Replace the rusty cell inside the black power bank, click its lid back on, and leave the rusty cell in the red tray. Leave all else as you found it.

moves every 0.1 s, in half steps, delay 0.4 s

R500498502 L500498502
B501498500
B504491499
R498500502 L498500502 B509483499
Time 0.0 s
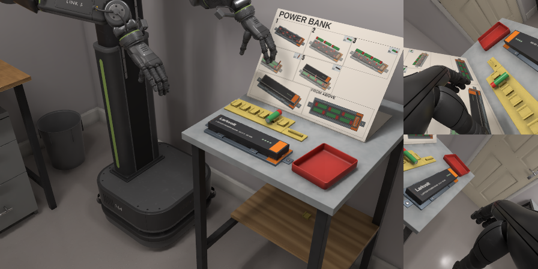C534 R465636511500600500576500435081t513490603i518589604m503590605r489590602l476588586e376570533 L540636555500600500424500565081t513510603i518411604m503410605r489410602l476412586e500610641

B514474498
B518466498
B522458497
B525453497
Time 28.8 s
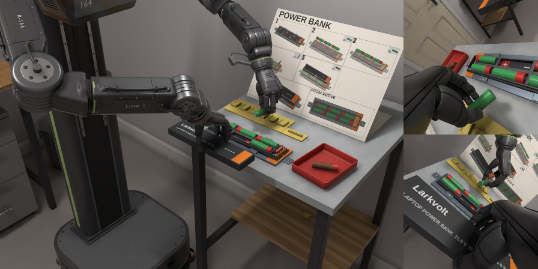C534 R502657472500600500568500573052t512508605i517572605m503572605r489573602l477567591e418596437 L544663520501600499468502595012t512473605i519448605m505449605r492465548l482466543e510605610

L455498457499570496500
L456504459499568496500
L458510461501566496500
L463516466502558498500
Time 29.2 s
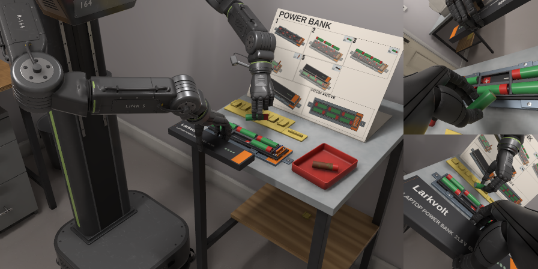C534 R502657472500600500568500573052t512508605i517572605m503572605r489573602l477567591e418596437 L537663513503600498507502600012t512473605i519448605m505449605r491465547l482465543e516603604

L471518473502546498500
L478514482500530498500
L488508490500516498500
L493502497
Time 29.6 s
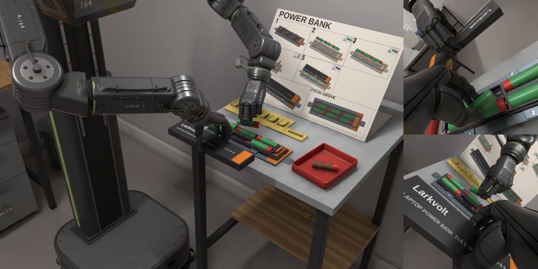C534 R502657472500600500568500573052t512508605i517572605m503572605r489573602l477567591e418596437 L530663506505600496546502589012t512473605i519448605m505449605r491464547l482465543e519605595

hold
hold
L496504501499502496500
L494512499497504494500
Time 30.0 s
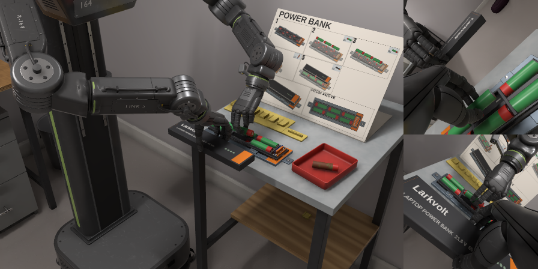C534 R502657472500600500568500573052t512508605i517572605m503572605r489573602l477567591e418596437 L526667501505600495567500574012t512473605i519448605m505449605r491464547l482465543e519607588

L494516499
L494518501
L493512505500500498500
L491508508
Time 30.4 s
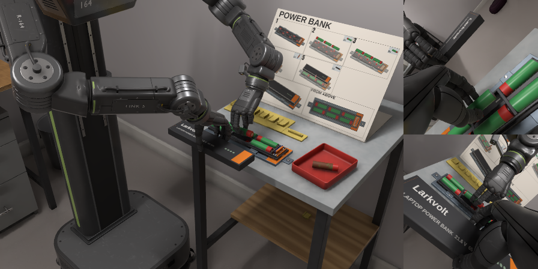C534 R502657472500600500568500573052t512508605i517572605m503572605r489573602l477567591e418596437 L526667501506600495568500573012t512473605i519448605m505449605r491464547l482465543e519607587

L495506505505500505500t500488496m500508496
L498508500510500510500
L500506498
hold
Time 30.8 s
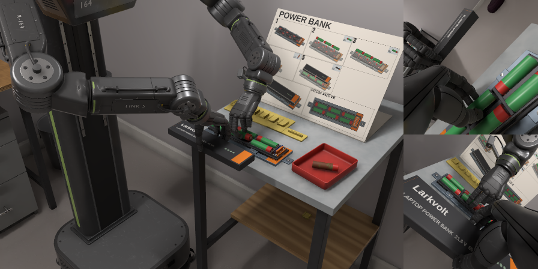C534 R502657472500600500568500573052t512508605i517572605m503572605r489573602l477567591e418596437 L525670501507600494569499572012t512473605i519448605m505449605r491464547l482465543e518608587

L498498500502500502500
Lt500492498i501501500m499506498r500500501
Ll501501501
Lt501492498r500500502l501501502
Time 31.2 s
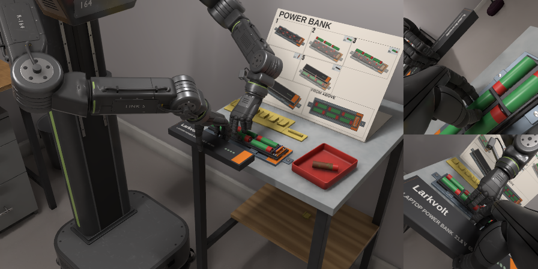C534 R502657472500600500568500573052t512508605i517572605m503572605r489573602l477567591e418596437 L525671501503600498569499572012t512474605i519449605m505449605r491464547l482465543e518609585

Lt500496499m500503498r500500501l500500501
Lt500499500i499500500m501500500r500500499l500499499
Lt500501500i499499500m501499500l500500499
Rm501486497r500494500 Lt500502500i499498500m500499500l500500499
